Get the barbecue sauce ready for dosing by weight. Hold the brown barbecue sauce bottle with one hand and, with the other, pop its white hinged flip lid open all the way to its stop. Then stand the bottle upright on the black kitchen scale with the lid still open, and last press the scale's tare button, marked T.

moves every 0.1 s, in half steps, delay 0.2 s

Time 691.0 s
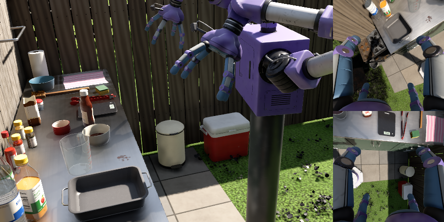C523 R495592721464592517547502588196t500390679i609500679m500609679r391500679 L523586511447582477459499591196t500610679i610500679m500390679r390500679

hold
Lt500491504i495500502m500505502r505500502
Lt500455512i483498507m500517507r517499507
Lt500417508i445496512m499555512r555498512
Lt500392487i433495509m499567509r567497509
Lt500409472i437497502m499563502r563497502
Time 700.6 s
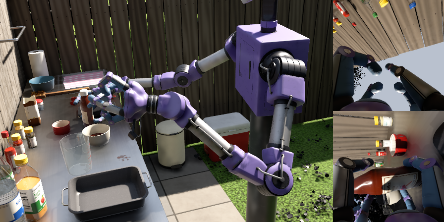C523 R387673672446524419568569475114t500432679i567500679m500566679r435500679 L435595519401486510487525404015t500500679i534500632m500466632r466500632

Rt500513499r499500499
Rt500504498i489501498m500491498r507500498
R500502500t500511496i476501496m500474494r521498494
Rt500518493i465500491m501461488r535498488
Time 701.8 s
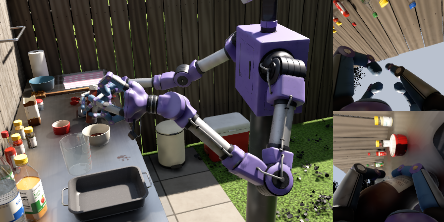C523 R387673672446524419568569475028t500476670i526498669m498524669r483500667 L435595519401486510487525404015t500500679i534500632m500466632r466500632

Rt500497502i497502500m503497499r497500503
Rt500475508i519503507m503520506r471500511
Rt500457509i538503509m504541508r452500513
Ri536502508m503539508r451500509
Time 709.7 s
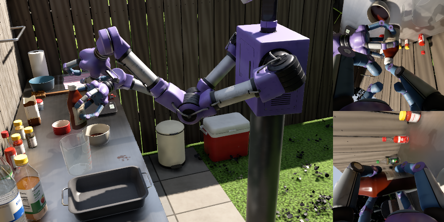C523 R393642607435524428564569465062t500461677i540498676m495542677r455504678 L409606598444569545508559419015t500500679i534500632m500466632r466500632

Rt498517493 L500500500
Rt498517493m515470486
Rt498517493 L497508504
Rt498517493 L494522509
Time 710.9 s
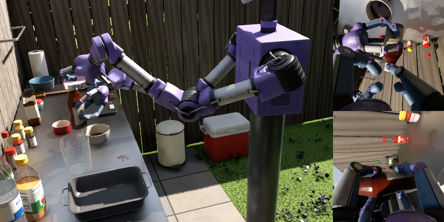C523 R393642608435524428564568465062t500461677i541498676m496542677r455504678 L402613604445570545508559419015t500500679i534500632m500466632r466500632

Rt498517493 L493478505
Rt498518493m519471486 L495474505t500498499
Rt498518492 L495472505t500496498
Rt498518492 L493470505
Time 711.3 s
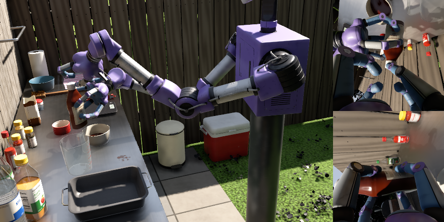C523 R393641608435524428565568465062t500460677i540498676m495541677r455502678 L400610605445570545509558419019t500504681i534500632m500466632r466500632

Rt498519492m522471486 L495474503t500492496
Rt498519492i479519490m523472486 Lt500490495
Rt498519492 L500484500t500488494
Rt498518492i478519489m522471485
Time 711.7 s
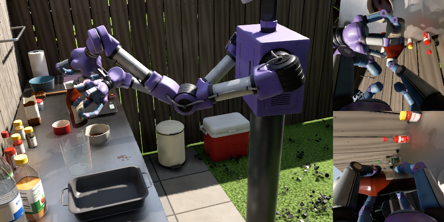C523 R393641608435525428565567465062t500459677i540498676m494541677r454501679 L399606606445570545509559420019t500505681i534500632m500466632r466500632

Rt498518492 L500500500t500501500
Rt498518493 L498502500t500502501
Rt498518493i477519489 L487504503
Rt498518493 L476506509
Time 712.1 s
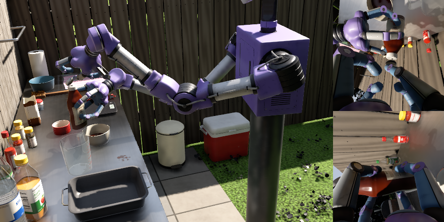C523 R393642608435524428564568465062t500460677i540498677m496542677r455503678 L399605606444570545508559420013t500499678i534500632m500466632r466500632

Rt498517493 L466504515
Rt498517493 L461502519
Rt498518493 L461504521
Rt498518493 L465508521
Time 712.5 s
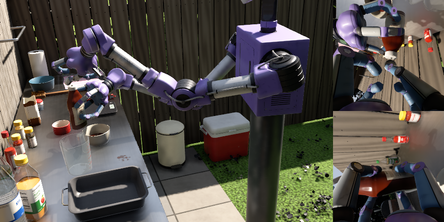C523 R393642608435524428564568465062t500460677i541498677m496542677r455503678 L394606608445570545509559419014t500500678i534500632m500466632r466500632

Rt498518493 L472510517
Rt498518492 L481512512
Rt498518492 L486512509
Rt498518492 L491510506
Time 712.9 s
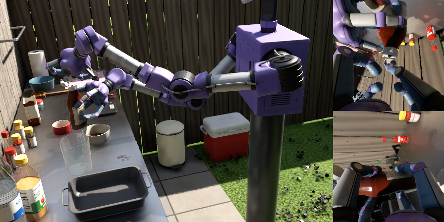C523 R393642608435524428564568465062t500460677i541498677m496542677r455503678 L387608612445570545509559419014t500500678i534500632m500466632r466500632

Rt498518492 L495508505
Rt498518492i477519489 Lt500503502
Rt498518492 Lt500504503
Rt498518492 Lt500505503
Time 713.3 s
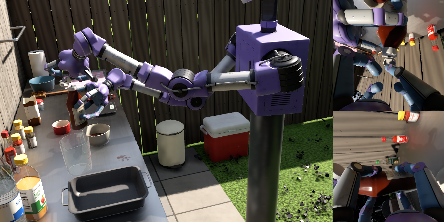C523 R393642608435525428565567465062t500460677i540498677m495542677r455503678 L385609613444570545508559420012t500497677i534500632m500466632r466500632

Rt498518492
Rt498518492 L505494497
Rt498518492 L514478491t500506503
R502494509t498518493 L530464482t500506503
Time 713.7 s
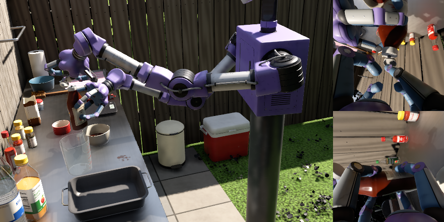C523 R393642608436525428565567465062t500460677i541498677m495542677r455503678 L385609613444570545508559420012t500497678i534500632m500466632r466500632

R501500527502502502500t498517493 L551462470t500501500
R498504551502504502500t498517493 L567466461t500498499
R496504569t498518493 L576472457
R496506589500506500500t498518493 L574476458t500498499
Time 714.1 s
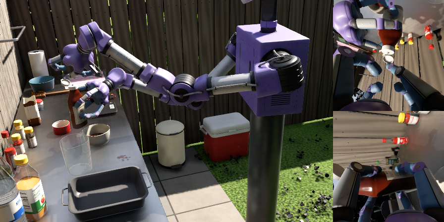C523 R393642611434524428564569465062t500460677i541498677m496542678r455503678 L393602608444569545508559420017t500503680i534500632m500466632r466500632

R495508603500508500500t498518493 L565480462
R496510609500508500500t498517493 L551484470
R495508611500508500500t498517492 L537488477
R495508611500508500500t498517492 L523492486
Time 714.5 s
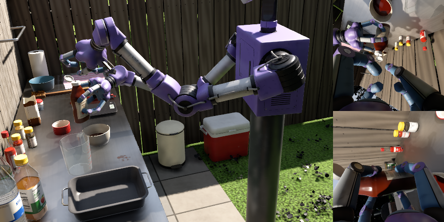C523 R391644631431524431562569462062t500461677i541498677m496542678r455503678 L408597600443569545508559420015t500500679i534500632m500466632r466500632

R496508609500508500500t498517493
R495508611500508500500t498517493
R495508611500508500500t498517493
R495508611500508500500t498517493
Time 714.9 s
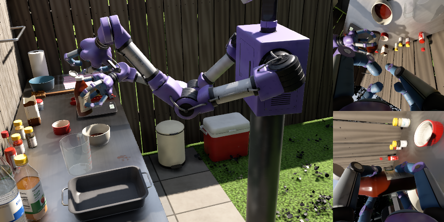C523 R390646654428524435560569459062t500460677i541498677m496542678r455503678 L412596598444569545508559420015t500500679i534500632m500466632r466500632

R494508609500508500500t498517493
R493510611502508500500t498517493
R495508611502508500500t498517493
R495508611500508500500t498517493
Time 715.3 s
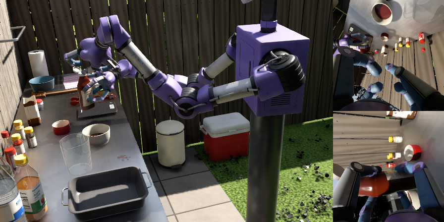C523 R388648678424524439558569455062t500460677i541498677m496542678r455503678 L412596598444570545508559420015t500500679i534500632m500466632r466500632

R495508611500508500500t498517493
R495510611500510500500t498517493
R496510609500510500500t498517493
R496528591t498517493
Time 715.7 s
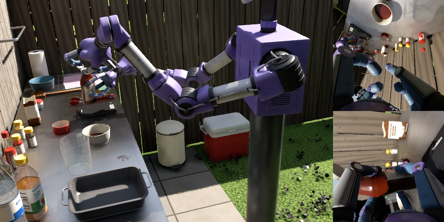C523 R387650701421524443555569453062t500460677i541498677m496542678r455503678 L412596598444570545508559420015t500500679i534500632m500466632r466500632

R497554563500504500500t498517493
R499570533t498517493
R500566512t498517493
R500550502t498517493
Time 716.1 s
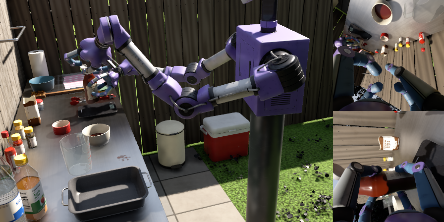C523 R386659719419524446553569450062t500460677i541498677m496542678r455503678 L412596598444570545508559419015t500500679i534500632m500466632r466500632

R500534500t498517493
R500518498t498517493
R500506498500502498500t498517493
Rt498518493
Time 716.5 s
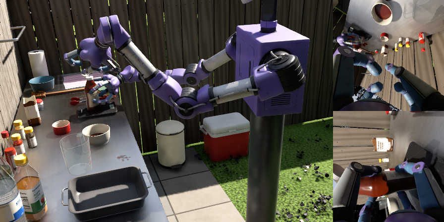C523 R385669720419523446553569450062t500460677i541498677m496542677r455503678 L412596598444570545508559419015t500500679i534500632m500466632r466500632

Rt498518493
Rt498518493
R500504502t498513495i481511492m513475489r527488488
R502504502t499505498i494504498m504492497r509496497
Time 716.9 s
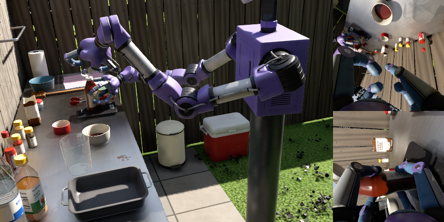C523 R385669719419524447553569450062t500460677i540498677m496542677r455503678 L412596598444570545508559419015t500500679i534500632m500466632r466500632

Rt500499500i501500500m500501500r499500500
R504502503t500497500i503501500m500503500r497499500
R504502503t500495500i505502500m501505500r496499500
R504502503t500481501i520504502m504519501r484497500
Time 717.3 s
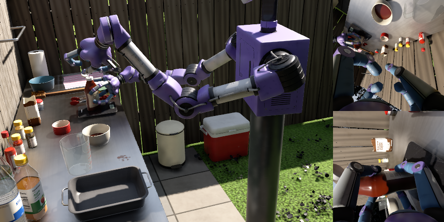C523 R386669719419524447553569450065t500459677i541496677m494543678r453505679 L412596598444570545508559419015t500500679i534500632m500466632r466500632

R505500503t500476501i527504501m505524500r478496499
R512498509t500483501i520502501m504517501r484496500
R523496515i508501500m502507500r494498500
R538492524r501500500
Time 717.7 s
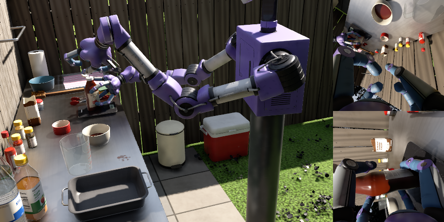C523 R387669720419524447553568450104t500438678i562500678m498562678r436501679 L412596598444570545508559419015t500500679i534500632m500466632r466500632

R551490531i498500500r502500500
R565490542503500496500
R572490546504502491500
R565494540508504483500r501500500
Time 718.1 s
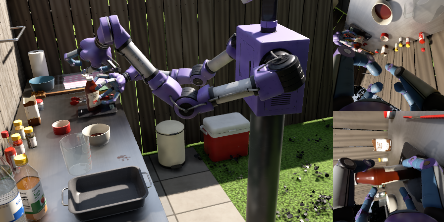C523 R395668726419525448553568450111t500435679i565500678m500565679r434500679 L412596598444570545508559420015t500500679i534500632m500466632r466500632

R551502529513506476500
R537508520516506471500
R529510516515506468500
R525512515515508468500
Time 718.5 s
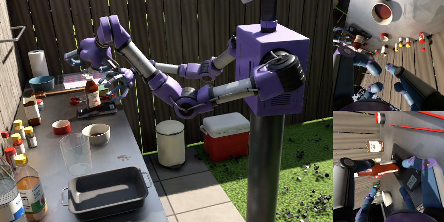C523 R408668734421540453560564453111t500435679i565500678m500565679r435500679 L412596598444570545508559420015t500500679i534500632m500466632r466500632

R523512515517508469500
R525510515517508469500
R523510515517508469500
R520508512514508472500
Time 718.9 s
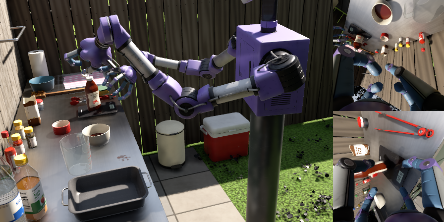C523 R414671738430561464571555456111t500435679i565500678m500565679r435500679 L412596598444570545508559419015t500500679i534500632m500466632r466500632

R516508510511506478500
R513506507508504483500
R509504504506502489500
hold
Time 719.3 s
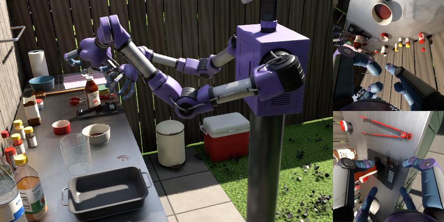C523 R418673741440576474578546456111t500435679i565500678m500565679r435500679 L412596598444570545508559419015t500500679i534500632m500466632r466500632

hold
R500500500500500498500
hold
hold
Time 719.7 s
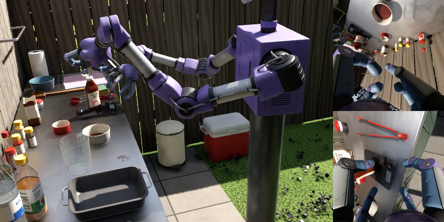C523 R419674741443579476579544457111t500435679i565500678m500565679r435500679 L412596598444570545508559419015t500500679i534500632m500466632r466500632

hold
Rt500505502i499500502m500498502r502500501
Rt500527505i491502506m500491506r509501506
Rt500554501i482503509m500482509r518502509
Rt500573488i475504509m500475509r525503509
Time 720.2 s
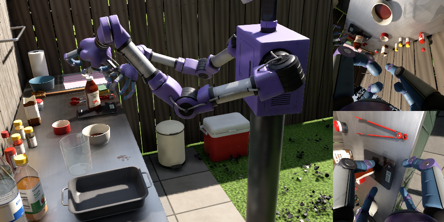C523 R419674741444579476579543457107t500438680i564500679m500564680r436500679 L412596598444570545508559419015t500500679i534500632m500466632r466500632

Rt500566477i475504505m500475505r525503505
Rt500540480i484502502m500484502r516502502
Rt500521484i492501500m500493500r508501500
Rt500507494i497500499m500497499r504500499
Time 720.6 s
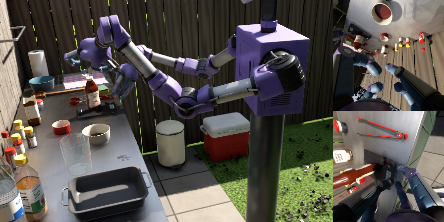C523 R419674741444579476579543457004t500518668i541505690m500541690r459503690 L412596598444570545508559419015t500500679i534500632m500466632r466500632

Rt500498502i490499490m500490490r510499490
Rt500483513i492497471m500491471r508497471
Rt500476516i499496451m500497451r501497451
Ri507496458m500500451r493498457
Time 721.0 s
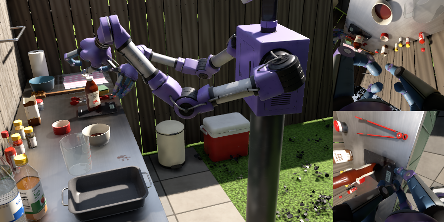C523 R419674741444579476579543457000t500527662i528504684m500530685r472503684 L412596598444570545508559419015t500500679i534500632m500466632r466500632

Rt500481512i510498476m501498466r490499476
Rt500491505m500504487r493499493
Ri505500496m500505496r495499496
Ri503500496r497500496
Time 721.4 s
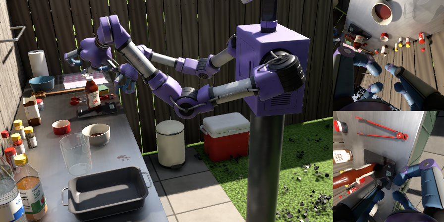C523 R419674741444579476579543457007t500505676i531500637m500531635r469500637 L412596598444570545508559419015t500500679i534500632m500466632r466500632

R494506499i501500496r498500496
R483518494
R472530488i500500499r500500499
R464540484
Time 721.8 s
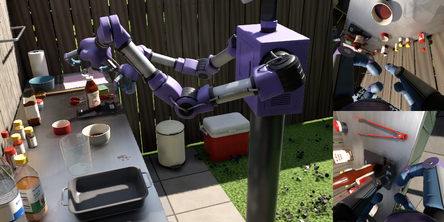C523 R418675741444579476579543457014t500500679i534500633m500534632r466500633 L412596598444570545508559419015t500500679i534500632m500466632r466500632

R466542487
R477542491
R489534496
R496526499
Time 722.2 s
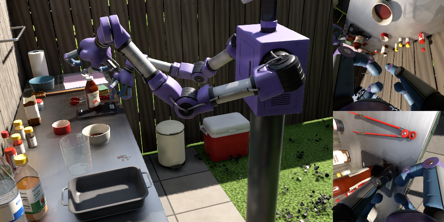C523 R412683738444579475579543457015t500500679i534500632m500534632r466500632 L412596598444570545508559419015t500500679i534500632m500466632r466500632

R498516500
R500510500
R502500500
R506482501
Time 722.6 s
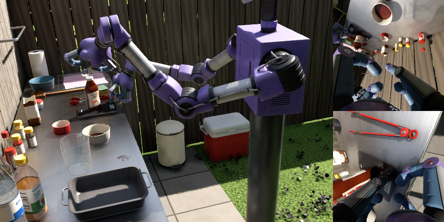C523 R411687738443579476579544457014t500500678i534500632m500534632r466500632 L412596598444570545508559419015t500500679i534500632m500466632r466500632

R513460505
R524440511
R538432516
R551430521
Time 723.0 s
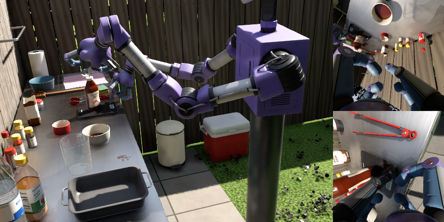C523 R413681738443579476579544457015t500500679i534500632m500534632r466500632 L412596598444570545508559420015t500500679i534500632m500466632r466500632

R555436522
R549446520
R538458516
R528470512
